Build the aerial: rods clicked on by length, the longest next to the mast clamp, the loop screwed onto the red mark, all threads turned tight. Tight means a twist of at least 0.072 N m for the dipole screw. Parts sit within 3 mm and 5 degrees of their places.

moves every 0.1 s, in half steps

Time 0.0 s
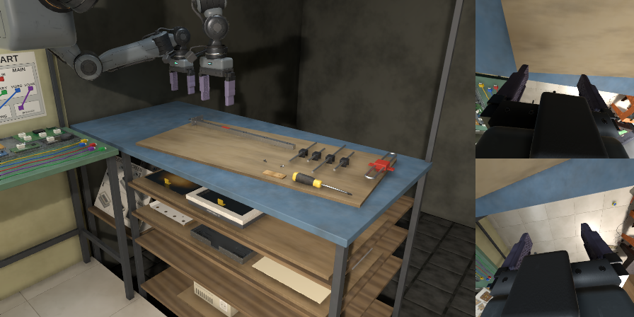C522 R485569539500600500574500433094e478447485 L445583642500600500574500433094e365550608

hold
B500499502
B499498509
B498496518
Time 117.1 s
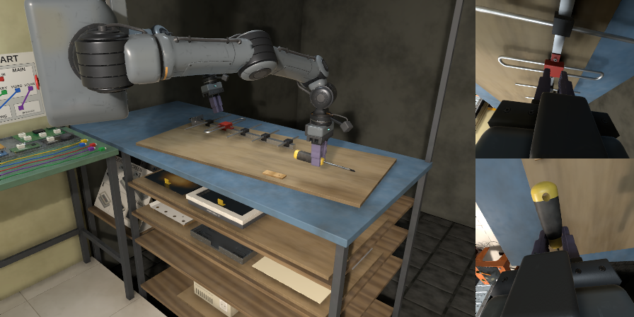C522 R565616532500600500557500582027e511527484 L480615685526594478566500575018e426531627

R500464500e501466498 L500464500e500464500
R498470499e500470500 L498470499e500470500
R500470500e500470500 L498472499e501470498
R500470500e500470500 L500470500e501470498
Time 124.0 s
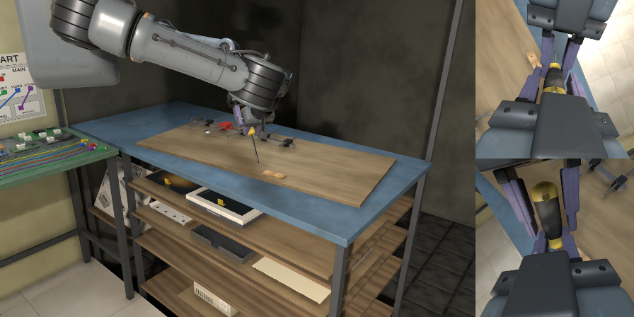C522 R512600564478571567595500531027e511535446 L511595565521575437405500469050e427526628

L500498500500500500460
L500500500500500500460
hold
L500500500500500500460
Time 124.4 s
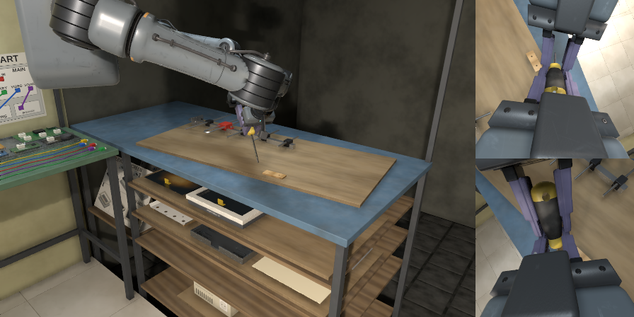C522 R511600564478571567595500531027e511535446 L511595565521575437405500469033e427526628

L498500499500500500490
L498500499500500500490
L500500500500500500490
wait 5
R500500500500500500523
hold
hold
hold
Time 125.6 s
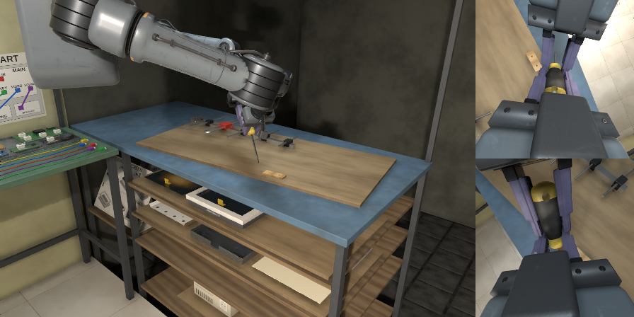C522 R511600564478571567595500531031e511535446 L511595565521575437405500469033e426526628

hold
hold
hold
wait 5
R500500503
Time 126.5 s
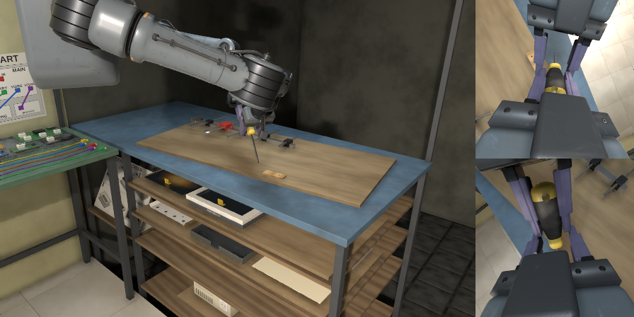C522 R511600564478571567595500531050e511535446 L511595565521575437405500469033e427526628

hold
hold
hold
R503490490
R506480479 L499500502
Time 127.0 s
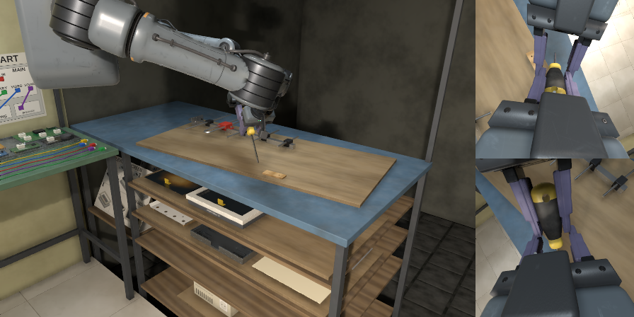C522 R512599564478571567595500531050e511535445 L511595565521575437405500469033e427526628

R511466466 L497500510499494504500
R514456458 L495498524500488513500
R512460464 L487496553502472524500e486482512
R508474476e507482478 L482494582503458535500
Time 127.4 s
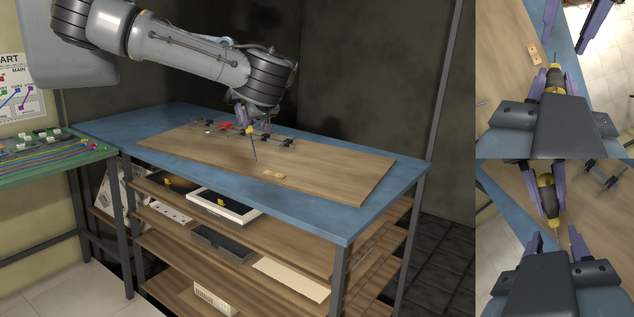C522 R515591555478571567595500531050e513531437 L510595571520577440410491458033e425524629

R502486491e505488491 L475494602504450544500
Re503494500 L475492605506444545500
L474492606506442542500
L474492606507440540500
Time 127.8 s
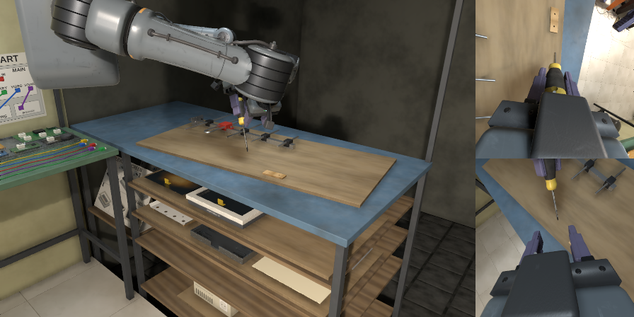C522 R515589554478571567595500531050e513530435 L504593594517585450442468426033e420519632

L474492606508438539500e491478508
L475492605508438536500e497458510
L474492606509438535500e495454506
L476492607510436533500e500456503
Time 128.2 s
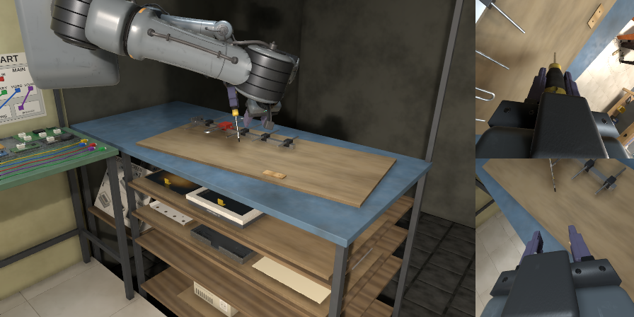C522 R515590554478571567595500531050e513530435 L498592618513592462493463407033e418512634

L475494605510436530500e506458502
L476492607512434527500e507460500
L476492607513434525500e512464497
L474492606513434523500e514466495
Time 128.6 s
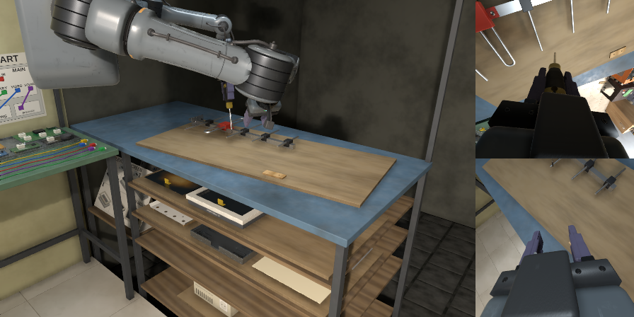C522 R515589554478571567595500531050e513530435 L492590641508596475547474415033e420503634

L474492606514432521500e519476495
L476490607514432518500e527488488
L477492606515432517500
L475494605516432515500
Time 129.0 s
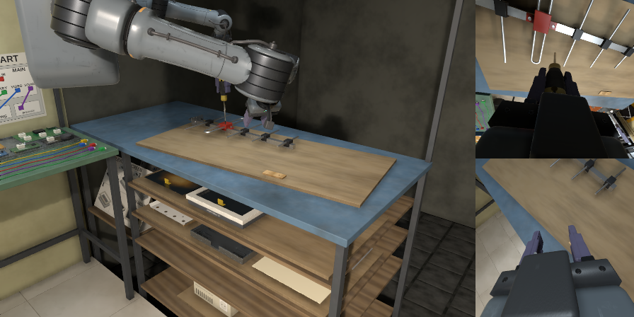C522 R515589554478571567595500531050e513529435 L486588665504599488586490450033e425500632

L476500597516434512500
L480508585514442508500e560524471
L486518557512462504500e543526477
L495524529507484500500e524526485
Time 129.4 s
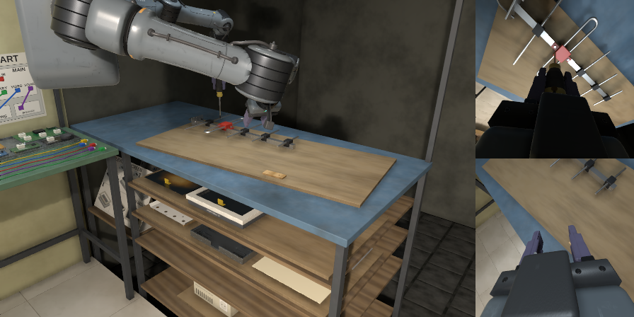C522 R515589554478571567595500531050e513529435 L481589683500600499599499489033e437505627

L500520510502494501500e514514488
Le507502498
hold
hold
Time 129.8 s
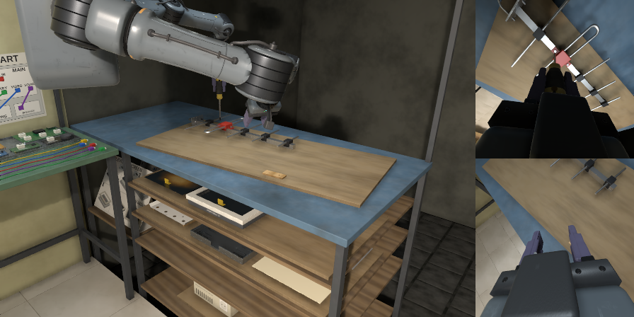C522 R515589554478571567595500531050e513530435 L481591685500600500600500492033e438506625

L498506499
L500510497
L500516497
L501518498
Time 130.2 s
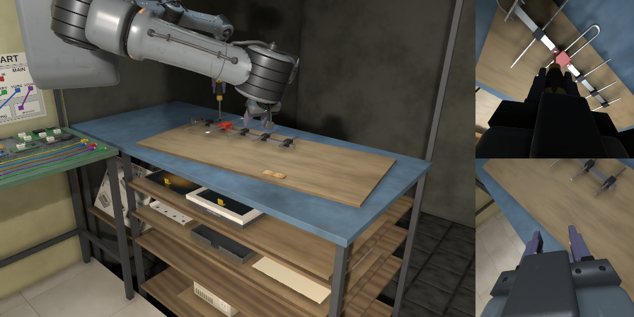C522 R515589554478571567595500531050e513530435 L481594684500600500600500492033e438507626

L501516498
L501510498
hold
hold
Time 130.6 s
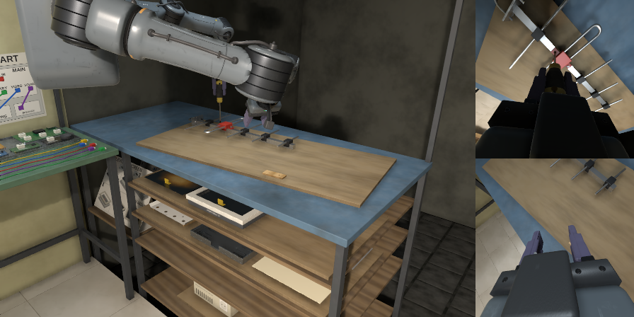C522 R515589554478571567595500531050e513530435 L481595684500600500600500492033e438508625

L498506499
hold
L498506499500508500500
L498506499500546500500
L498506499500586500500
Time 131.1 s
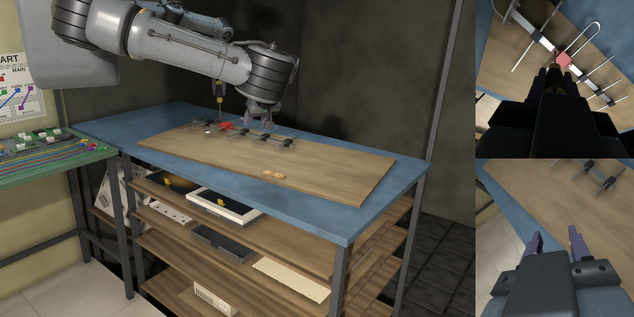C522 R515589554478571567595500531050e513530435 L481595684500600500597500477033e438508626

L498506499502604501500
L498504499500606500500e495490504
L500504500500606500500e500498500
L500504500500606500500e502502497
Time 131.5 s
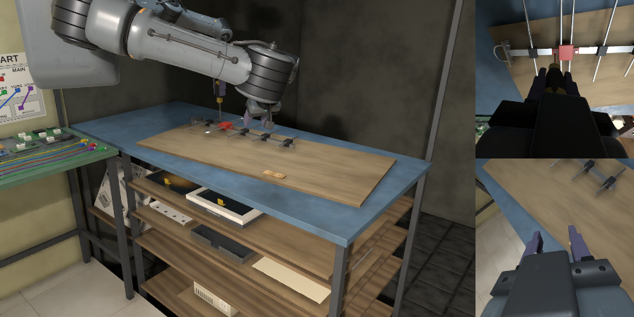C522 R515589554478571567595500531050e513530435 L481596684500600499552499414033e436505627

L498504499502606501500e503506500
L498504499501606498500
L498504499500608500500e497500500
L500504500500608500500e505506496
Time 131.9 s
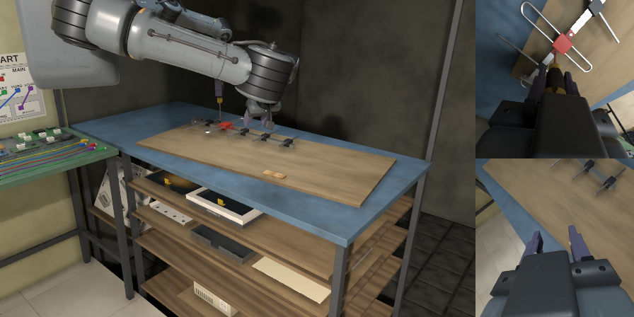C522 R515589554478571567595500531050e513530435 L481596684500600500473500404033e436505627

L501504498502606501500e504504498
L498504499500606500500e498500499
L498504499500606500500e496498502
L498504499500606500500e496500502
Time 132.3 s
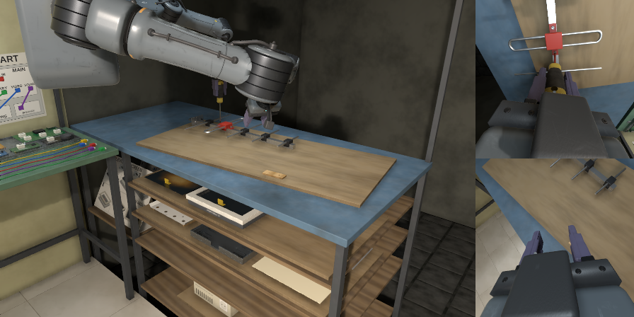C522 R515589554478571567595500531050e513530435 L482596684500600500412500453033e436505627

L498504499500606500500e497502500
L498504499500606500500e497502500
L498504499500608500500e497498500
L497504500500606500500e497500500
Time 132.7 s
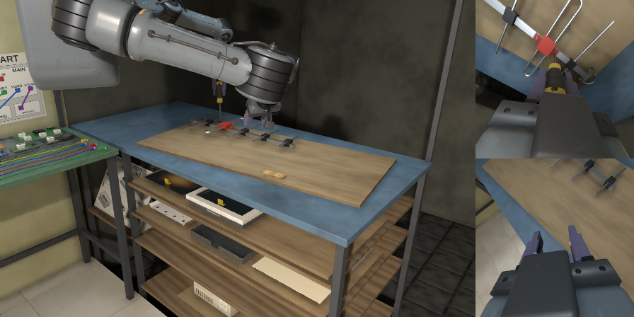C522 R515589554478571567595500531050e513530435 L482596684500600500405500532033e436505627

L497504500500606500500e497502500
L497504500500608500500e499502502
L497504500500606500500e497500500
L497504500500606500500e497502500
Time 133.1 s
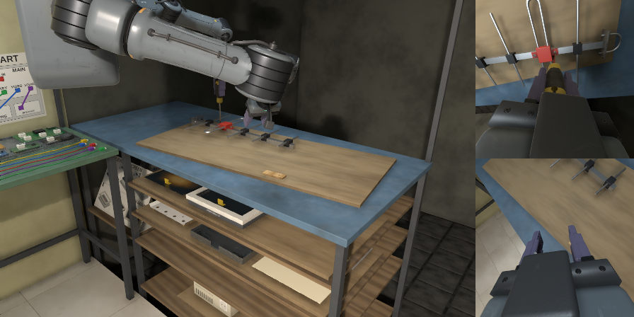C522 R515589554478571567595500531050e513530435 L481596684500600500458500591033e436505627

L497504500500606500500e498504499
L497502500500596500500e498502499
L498496499500546500500
L498490499500486500500
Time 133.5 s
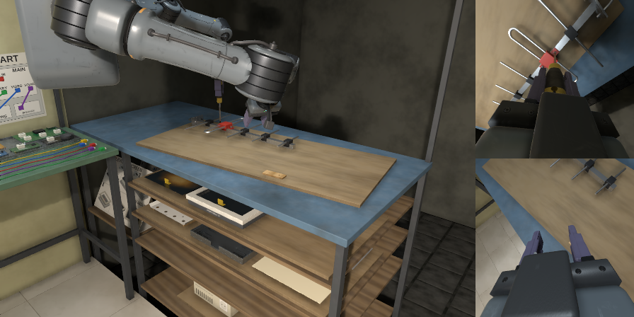C522 R515589554478571567595500531050e513530435 L481596684500600500519500598033e435505627

L500488500500436500500
L503494500500406500500
L501500498499394502500
L500500497499392502500e515514491
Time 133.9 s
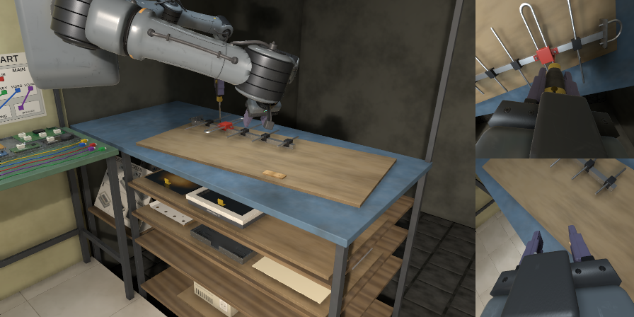C522 R515589554478571567595500531050e513530435 L481594684500600500457500590033e437508626

L500500500500392500500e501504498
L500498503502392501500e501498498
L500500500502392501500e500500500
L503500500500392500500e500498500
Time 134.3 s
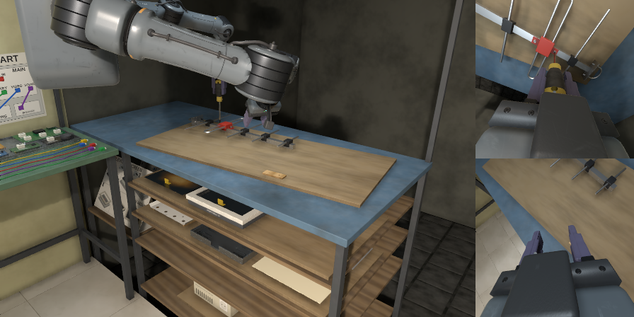C522 R515589554478571567595500531050e513530435 L482594684500600500404500529033e438508626

L499500502500392500500
L502498501500392500500e504502498
L500498500500392500500e500498500
L500500500500390500500e500500500
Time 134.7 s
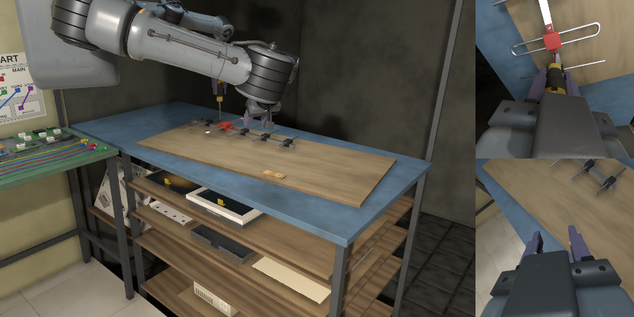C522 R515589554478571567595500531050e513530435 L482594684500600500414500448033e438508625

L500500500500390500500e500500500
L500500500500392500500e503504500
L499500502500392500500e503504500
L499500502499392502500e504498498
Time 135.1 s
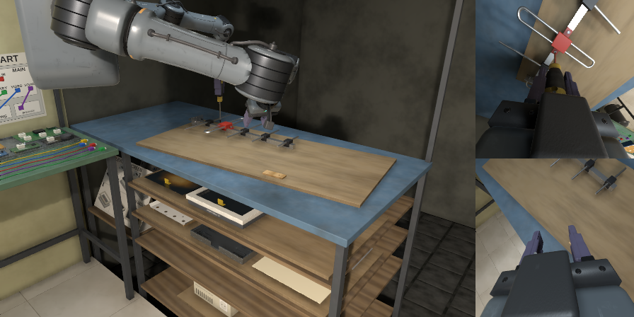C522 R515590554478571567595500531050e513530435 L481594684500600500481500402033e438509625

L500498500500392500500e500498500
L500498500500392500500e497498500
L498500503500390500500e496496502
L500500500500392500500e500500500
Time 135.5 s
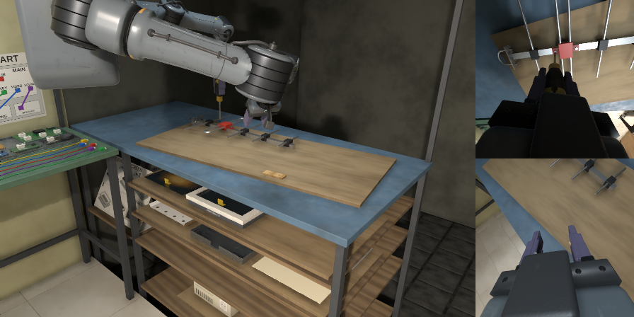C522 R515590554478571567595500531050e513530435 L481594684500600500560500420033e438508625

L500500500500392500500e500500500
L500502500500396500500e499500502
L498508499500422500500
L497512500500450500500
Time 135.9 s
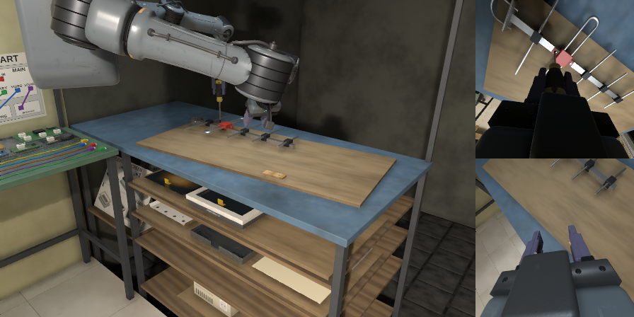C522 R515589554478571567595500531050e513530435 L481595684500600500598500481033e439509625

L500510500500476500500
hold
hold
L500504500500546500500
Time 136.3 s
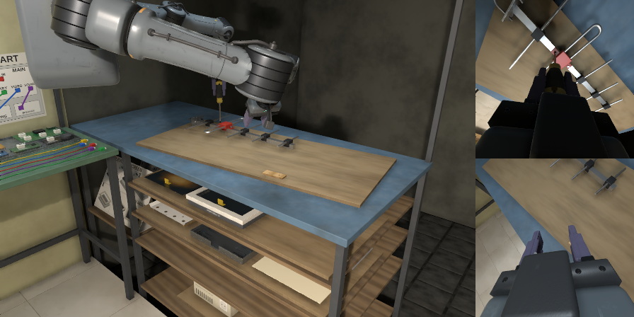C522 R515589554478571567595500531050e513530435 L481596684500600500600500492033e440510624

L500504500500592500500
L500504500502606501500e482478514
L500504500502606501500
L500504500500608500500
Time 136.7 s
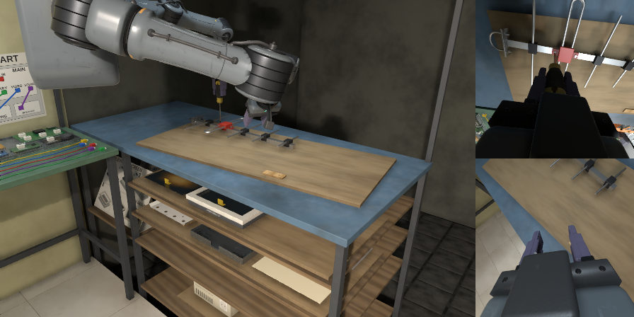C522 R515590554478571567595500531050e513530435 L481596684500600500568500427033e437506626

L500504500500610500500e497494500
L501504498501610498500e496502502
L500504497501608498500e498506503
L500504500500608500500
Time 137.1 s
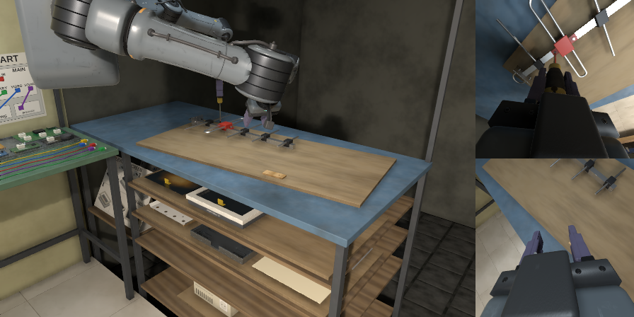C522 R515589554478571567595500531050e513530435 L482596684500600500494500400033e436506627

L500504500500608500500e500500500
L500504497500608500500e497498500
L500504497501610498500e495502504
L500504497501610498500
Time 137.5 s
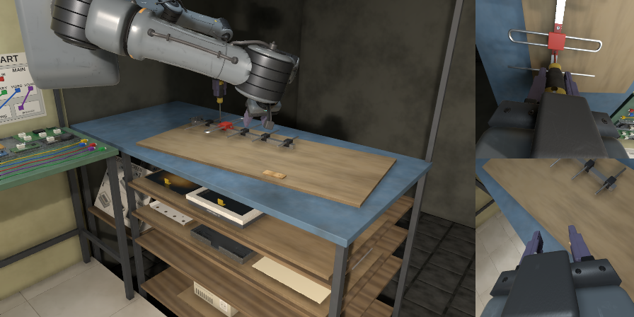C522 R515589554478571567595500531050e513529435 L482596684500600500423500436033e436506627

L498504499500608500500e498500503
L498504499500608500500
L498504499500608500500e499502502
L498504499500608500500e500506500
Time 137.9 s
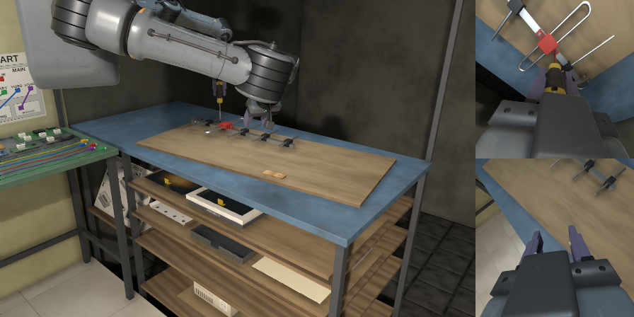C522 R515589554478571567595500531050e513530435 L481596684500600500401500512033e436505627

L498504499500608500500e500504500
L498504499500608500500e499502502
L498504499500608500500
L497504500500608500500e498500503
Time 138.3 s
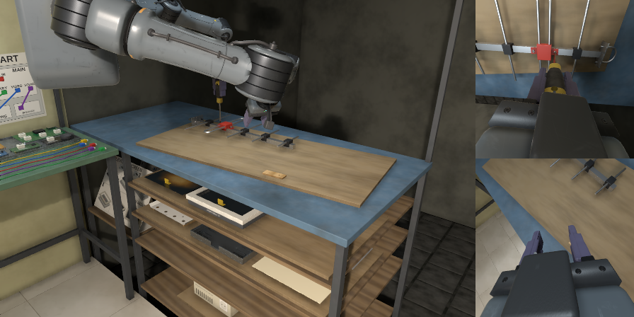C522 R515589554478571567595500531050e513530435 L481596684500600500440500580033e435505627

L497504500500608500500e500510497
L498504499500608500500
L498502499500598500500e499500502
L498496499500548500500
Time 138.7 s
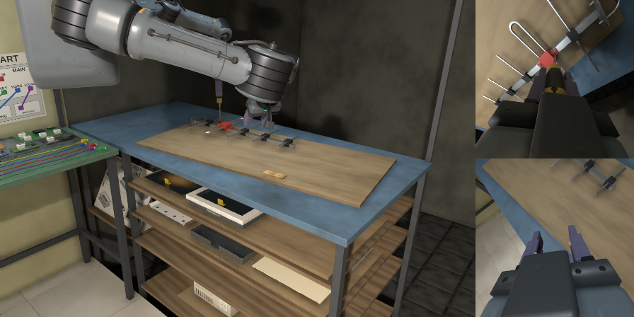C522 R515589554478571567595500531050e513530435 L481596684500600500515500599033e435505627

L498490499500488500500
L500488500499436502500
L502494501499404502500
L504500498500394500500
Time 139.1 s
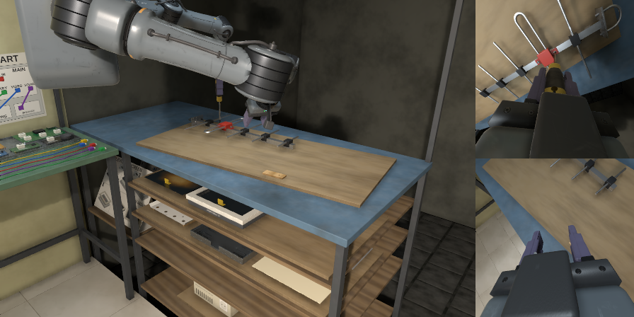C522 R515589554478571567595500531050e513530435 L481594684500600500476500597033e437507626

L500500500500394500500e501504498
L500500500500392500500e495496504
L500500500502392501500e499500502
L503500500500392500500e503502500
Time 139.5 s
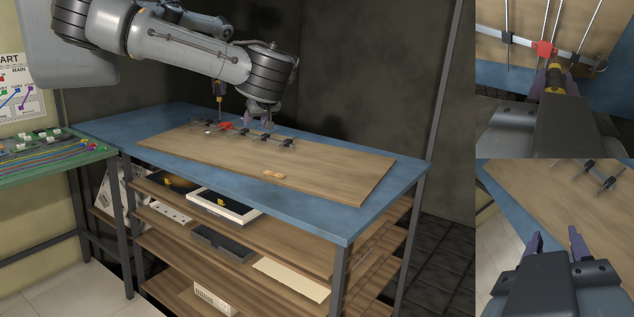C522 R515589554478571567595500531050e513530435 L481594684500600500412500548033e438508626

L502500501500392500500e504502498
L500498503500390500500e503500500
L500498500500390500500e501502498
L500500500500392500500e501502498
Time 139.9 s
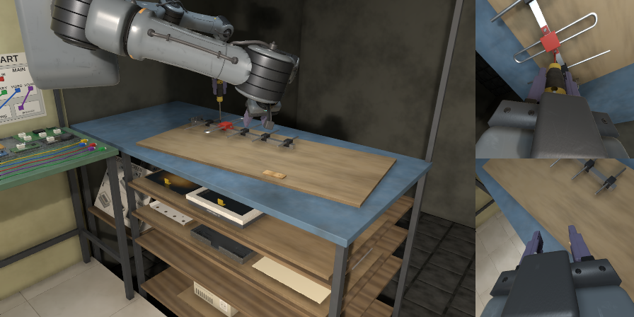C522 R515589554478571567595500531050e513530435 L482594684500600500406500467033e438509625

L500500500499392502500e505498496
L500500500499392502500e505498496
L500500503502392501500e501500498
L499500502502392501500e499500502
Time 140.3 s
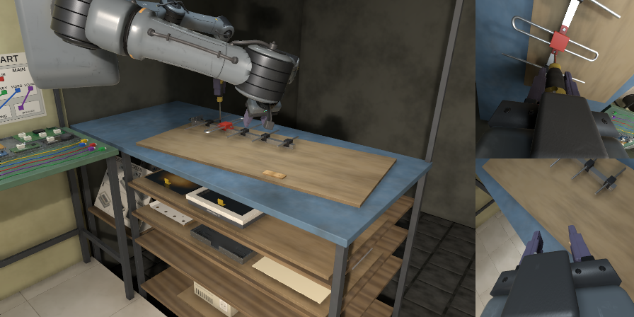C522 R515589554478571567595500531050e513530435 L482594684500600500461500408033e439508625

L499498502500392500500e497498500
L499498502500390500500e498498499
L500500500500390500500e501502498
L498500499500392500500e500504500
